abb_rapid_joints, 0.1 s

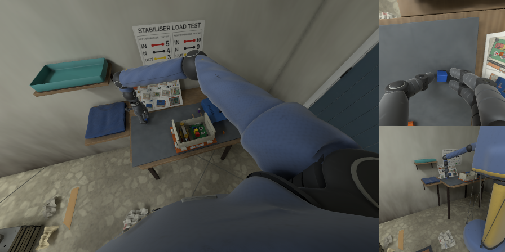R joints 83 1 -105 67 -77 -5 166, 841 116 827, 5 -10 -99, 98 -16 7, 34, tips 0 -29 177, 15 27 178, -15 28 178. Torso joints 778. Base. Head -17 53. Camera 130 -24 1586, 57 -18 -80, -29 -96 0
MoveAbsJ [83.5,1.1,-105.3,66.8,-77.2,-5.2,166.3], vmax, fine, tool0;
g_MoveTo 34.1;
Set_thumb [0.0,-29.2,176.5];
Set_index [15.2,27.3,177.9];
Set_middle [-15.2,27.7,177.9];
Set_torso [778.5];
Set_base [0.0,0.0,0.0];
Set_head [-17.1,52.7];

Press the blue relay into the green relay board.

MoveAbsJ [83.3,1.2,-105.4,66.9,-77.0,-5.5,166.3], vmax, fine, tool0;
g_MoveTo 34.2;
Set_thumb [0.0,-29.4,176.5];
Set_index [15.2,28.0,177.7];
Set_middle [-15.2,28.1,177.9];
Set_head [-17.2,52.7];
